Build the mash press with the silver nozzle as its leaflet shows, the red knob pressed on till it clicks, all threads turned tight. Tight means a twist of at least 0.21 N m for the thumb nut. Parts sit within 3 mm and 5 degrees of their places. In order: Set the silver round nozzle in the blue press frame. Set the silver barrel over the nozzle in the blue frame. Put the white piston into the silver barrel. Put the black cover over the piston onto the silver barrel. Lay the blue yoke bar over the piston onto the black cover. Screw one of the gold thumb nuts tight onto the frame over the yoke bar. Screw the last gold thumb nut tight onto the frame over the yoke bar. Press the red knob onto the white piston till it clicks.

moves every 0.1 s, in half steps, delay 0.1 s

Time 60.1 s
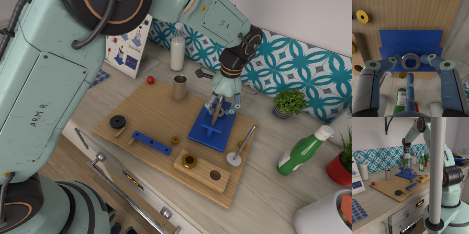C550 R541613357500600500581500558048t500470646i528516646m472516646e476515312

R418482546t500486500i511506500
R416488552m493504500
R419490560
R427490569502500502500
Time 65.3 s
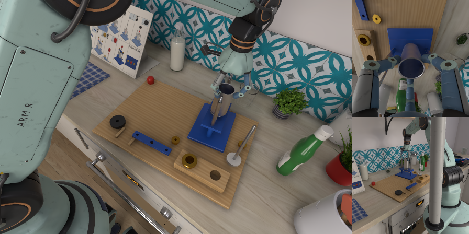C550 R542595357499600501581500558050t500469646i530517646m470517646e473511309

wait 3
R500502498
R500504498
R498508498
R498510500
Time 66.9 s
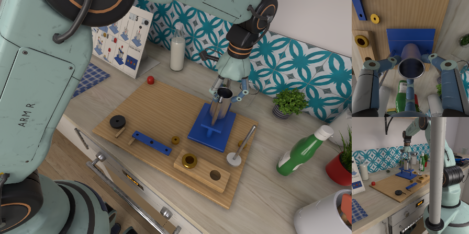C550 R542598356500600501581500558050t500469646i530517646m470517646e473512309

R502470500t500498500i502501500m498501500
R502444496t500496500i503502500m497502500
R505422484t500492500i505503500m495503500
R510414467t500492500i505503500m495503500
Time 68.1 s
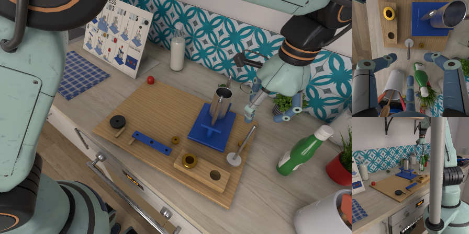C550 R555580320500600501581500558066t500459646i536521647m464521647e473506294

R500524496
R500508500
hold
hold
R500500502
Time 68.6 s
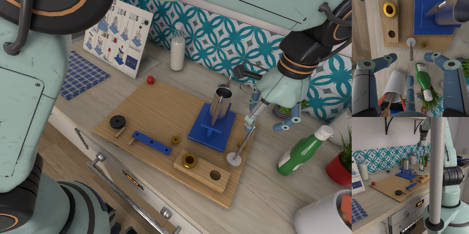C550 R555584319500600501581500558066t500459646i536521647m464521647e474506294

hold
hold
hold
R500518502t500504500i495497500m505497500
R500538506
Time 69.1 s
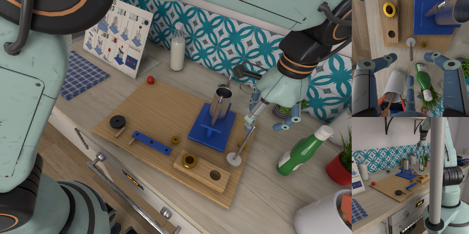C550 R555584319500600501581500558066t500459646i536521647m464521647e474506294

R500550506t500505500i495497500
R500554502t500504501i495497500m505497500
R498556500t500504500i495497500m505497500
R498558500t500505500i495497500m505497500
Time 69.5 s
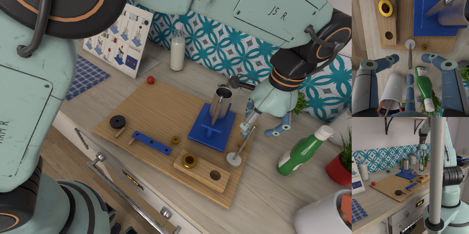C550 R555594320500600501581500558054t500465647i530517647m469518647e476508295

R500556500t500506500i495497500m505497500
R498556500t500505500i495497500m505497500
R500546500t500505500i495497500m505497500
R500534500t500505500i495497500m505497500
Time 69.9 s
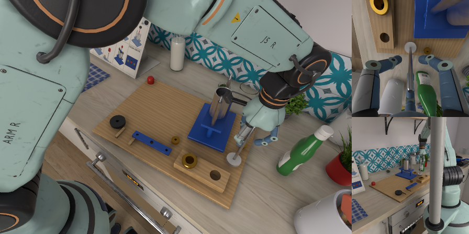C550 R555606320500600501581500558041t500471647i524514647m475514647e479510296

R500518500t500505500i495497500m505497500
Rt500505500i495497500m505497500
Rt500505500i495497500m505497500
Rt500505500i495497500m505497500
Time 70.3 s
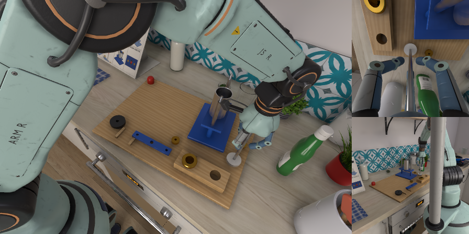C550 R555611320500600501581500558028t500477647i518511647m481511647e481512297

Rt500505500i495497500m505497500
Rt500505500i495497500m505497500
Rt500505500i495497500m505497500
Rt500505500i494497500m505497500
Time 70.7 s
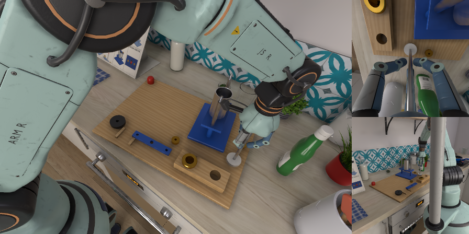C550 R555611320500600501581500558015t500484647i513507647m487508647e481512297

Rt500505500i494497499m506497499
Rt500505500i498499499m501499499
Rt500503499i494497497m506497497
Rt500508495i486492492m514492492
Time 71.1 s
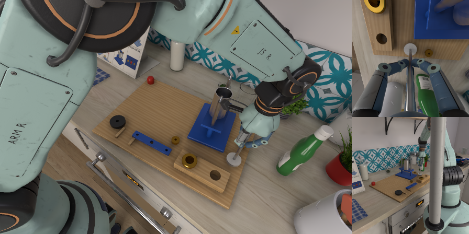C550 R555611320500600501581500558007t500489647i510506648m489506648e481511297

Rt500513491i479488486m521488486
Rt500515490i478487484m522487484
Rt500515491i478489485m522488485
hold
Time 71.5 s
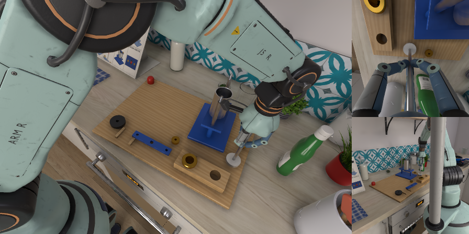C550 R555611320500600501581500558004t500489646i508504647m491504647e481512297

Rt500515492
Ri479489485
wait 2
R500476500
R500452502
R500426506
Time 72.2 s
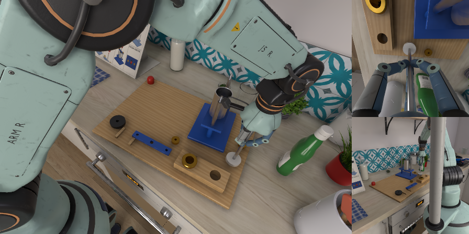C550 R555608320500600501581500558004t500489646i508504647m491505647e480511297

R499410516
R498408534
R496414548
R496418556
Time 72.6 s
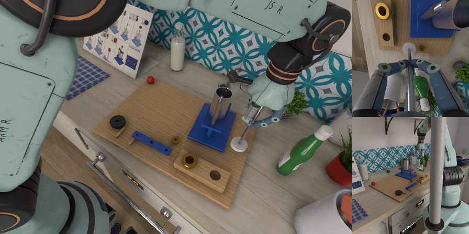C550 R555589325500600501581500558004t500489646i508504647m491505647e476508296

R496416560
R496418560
R494422560
R485430565
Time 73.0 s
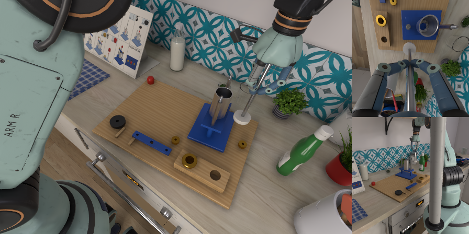C550 R553571338500600500581500558004t500489646i508504647m491505647e475509300

R473440568
R455462567
R443490560
R457510539
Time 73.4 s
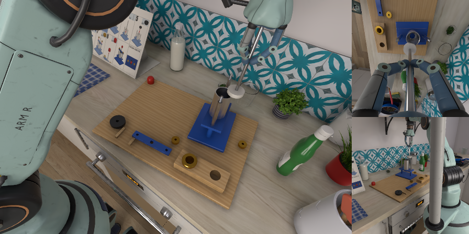C550 R544561354500600500581500558004t500489646i508504647m491505647e473510307

R479522516i478490485m522489485
R496518504
hold
hold
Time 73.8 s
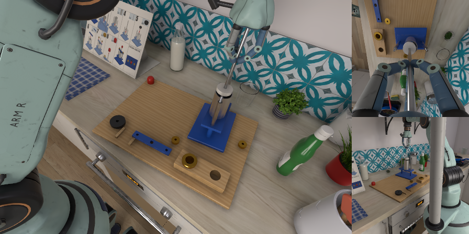C550 R542564356500600500581500558004t500490646i508504647m491505647e471509307

hold
hold
R500500500
hold
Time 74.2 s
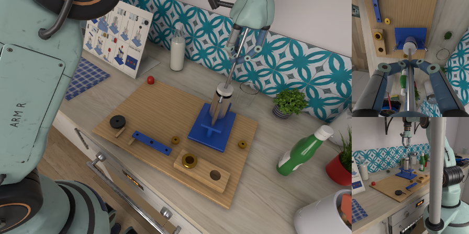C550 R542564356500600501581500558004t500490646i508504647m491505647e471509307

hold
hold
R500500502
R500502504
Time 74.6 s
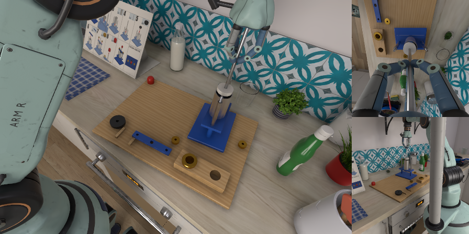C550 R542564356500600501581500558004t500490646i508504647m491505647e471509307

R500506504
R500508504
R500508502
R500508500
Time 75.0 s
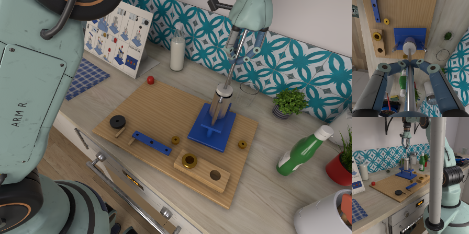C550 R542566357500600501581500558004t500490646i508504647m491505647e471509308

R500508500
R500508500
R500506500
hold
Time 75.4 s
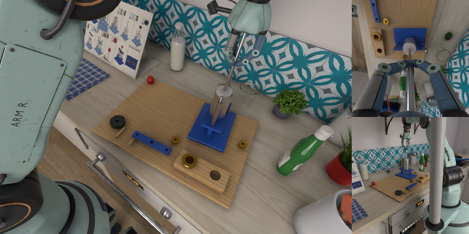C550 R542568357500600501581500558004t500490646i508504647m491505647e471509308

R500500500
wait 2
R500520500
R500544500
R500558500
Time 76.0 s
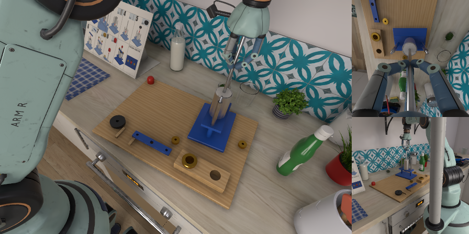C550 R542571357500600501581500558004t500490646i508504647m491505647e471509308

R498562500
R498560500
R500552500
R500538500
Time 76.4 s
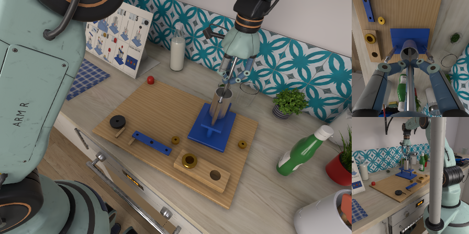C550 R542584357499600500581500558004t500490646i508504647m491505647e471510308

R498522500
R498508500i478491486
hold
hold
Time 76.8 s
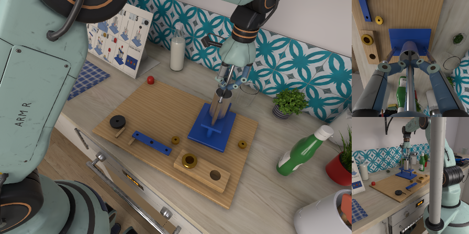C550 R542589357500600500581500558004t500490646i508504647m491505647e472510309

Rt500511494i483493490m517492490
R500492500t500504498i494497497m506497497
R500472500t500499500i501500500m499500500
R500450500t500497500i503501500m497501500
R502426500t500495499i504502499m496502499
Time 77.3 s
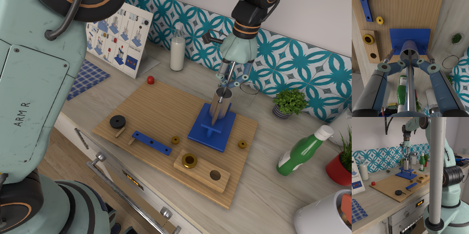C550 R542584357500600501581500558008t500488646i510505648m489506648e472510308

R500410500t500482500i516510499m486509499
R486406497500498500500t500476500i524515499m477514499
R471418490500496500500t500469501i529517500m473516500
R443466482498492500500t500480500i520512500
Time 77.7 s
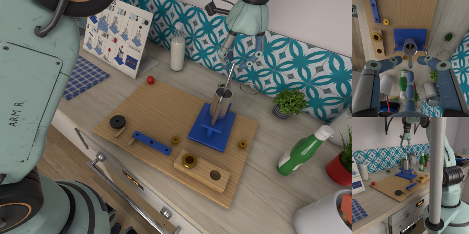C550 R539564356500600501580499560058t500462647i531518647m468518647e468507306

R419518478498490500500t500489500i511506500
R408542475500488502500
R408546473500488502500
R410548473500488500500m499501500
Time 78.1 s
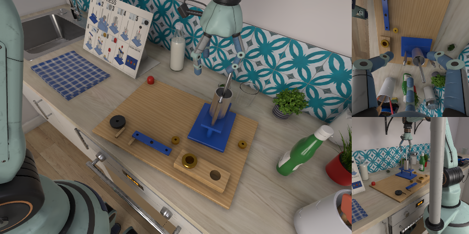C550 R520570351500600500575500566081t500451647i542524647m458524647e453498298

R410548475500488500500
R411548481500488502500
R411550485500488502500
R409552489500488502500
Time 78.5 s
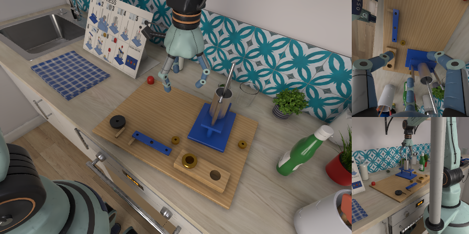C550 R503580347500600500570500572081t500451647i542524647m458524647e443494292

R410552493500488502500
R410554499500488502500
R409554505500488502500
R411554511500488502500
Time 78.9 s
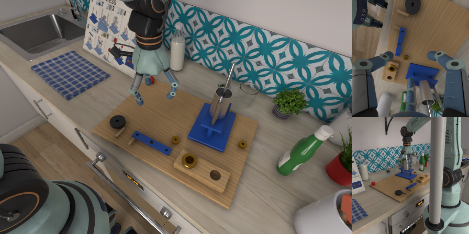C550 R481594347500600500562500579081t500451647i542524647m458524647e435491285

R413554516500488502500
R412554520502488500500
R414556522502488500500
R416560522502488502500
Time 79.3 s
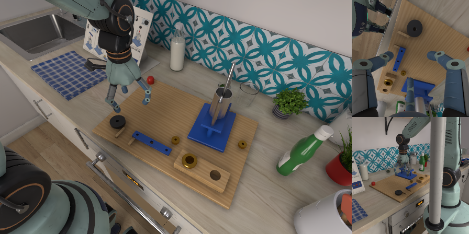C550 R464604350501600500555499583081t500451647i542524647m458524647e434491285

R426566523500488502500
R449578514500492502500
R469586508502494502500
R490568505
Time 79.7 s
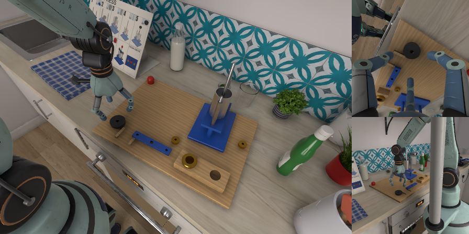C550 R450620354501600500549500587082t500451647i542524647m458524647e436493295

R498546502
R500522500
hold
hold
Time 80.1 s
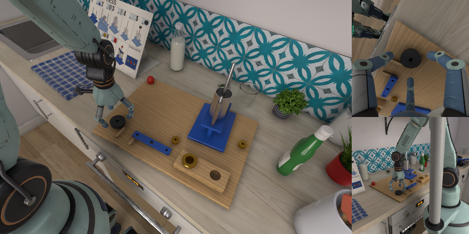C550 R450628354500600500548500587082t500451647i542524647m458524647e438496304

R500500500
hold
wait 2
R502516500t500505500i496498500m504497500
R504532498
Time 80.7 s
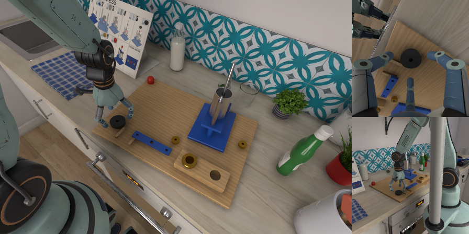C550 R450630354500600501548499587080t500452647i542524647m458524647e438497305

R502534500t500505500i496498500m504498500
R500526500t500505500i496497500m504498500
R500514500t500505500i496497500m505498500
R500504500t500505500i495497500m504498500
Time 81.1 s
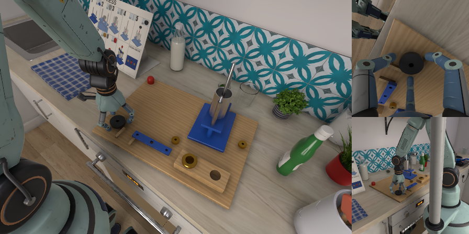C550 R450635354500600500548500588069t500458647i537521647m463521647e440499309

Rt500505500i495498500m504497500
Rt500505500i495498500m504497500
Rt500505500i495497500m504497500
Rt500505500i495497500m505498500
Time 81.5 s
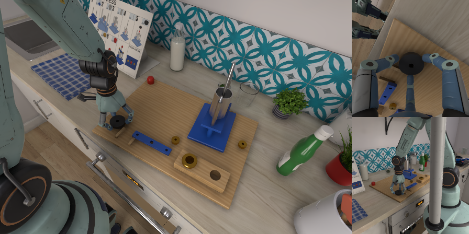C550 R450635354500600500548500587057t500465647i532519647m467518647e440499310

Rt500505500i499500500m501500500
Rt500503499i495497498m505498499
Rt500509497i486492495m513493496
Rt500515495i479487492m521488492
Rt500516494i478487491m522487491
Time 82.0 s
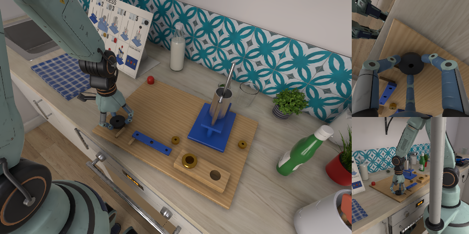C550 R450635354500600500548500587053t500468647i530518647m469518647e440499310

Rm522488491
hold
hold
R510478501500502500500
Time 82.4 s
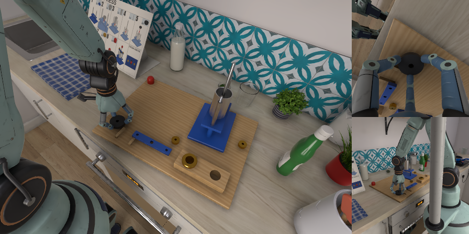C550 R450635354500600500548500587051t500468646i529517646m469517646e440499310

R524454500500504500500
R548436502500508500500
R570430501500510500500
R584426504500512500500
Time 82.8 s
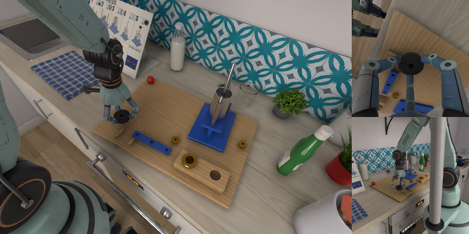C550 R460623354500600501553499585051t500468646i529517646m469517646e440495300

R584426502498512500500
R584426502498512500500
R584426502498510498500
R582428504498510498500
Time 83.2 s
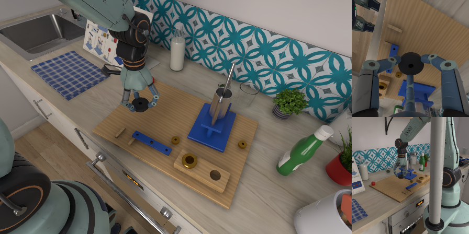C550 R476609354499600501559500581051t500468646i529517646m469517646e440494295

R582428504498512500500
R582428502500512500500
R584428502500512498500
R584428502498512498500
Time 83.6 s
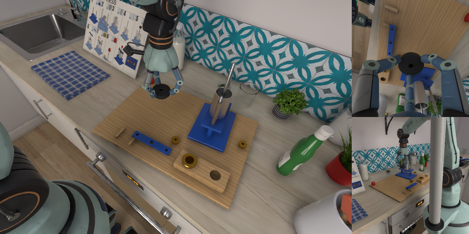C550 R496590355499600501567500574051t500468646i529517646m469517646e444494295

R582428504498512498500
R582428504500512498500
R584426502500512500500
R582430502500512500500
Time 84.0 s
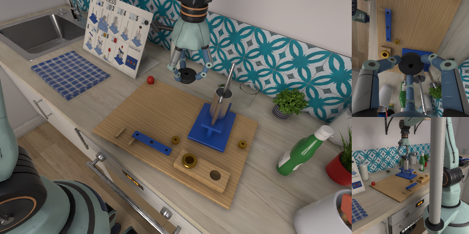C550 R514574355499600501573500568051t500468646i529517646m469517646e451497298

R582430504500512498500
R582428504498512498500
R582432502498510500500
R582456504500510500500m522489492
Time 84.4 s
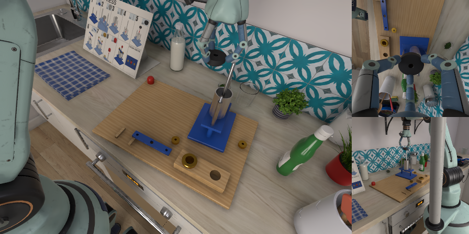C550 R529560356499600500578500562051t500468646i529517646m469517646e459501302

R572486503500508498500
R544514503
R514530503
R500524500500500500500
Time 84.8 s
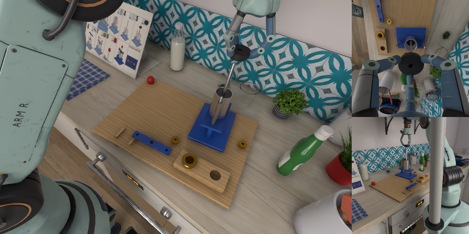C550 R542558356500600500581500559051t500468646i529517646m470517646e471510308

hold
hold
hold
hold
hold
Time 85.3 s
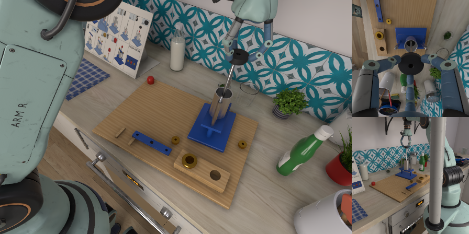C550 R542561356499600500581500559051t500468646i529517646m470517646e471509308

hold
R498500502
R496504502
R496506502
R498506502
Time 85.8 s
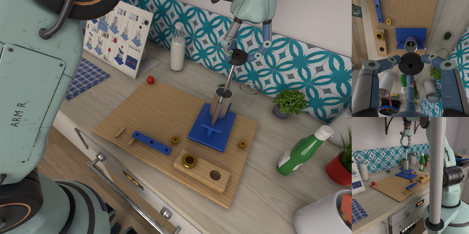C550 R541561356499600500581500559051t500468646i529517646m470517646e471509308

R500508502
R500508500
R498508500
R500508500
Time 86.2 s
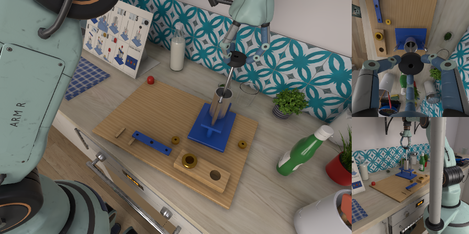C550 R541563357499600500581500559051t500468646i529517646m470517646e471509307

R500506500
hold
R500500500
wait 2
R500520500
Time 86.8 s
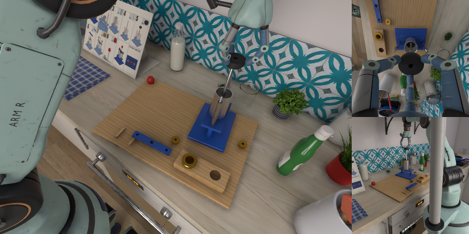C550 R541564357500600500581500559051t500468646i529517646m470517646e470509307

R500542500
R500556500
R498562502
R498562502
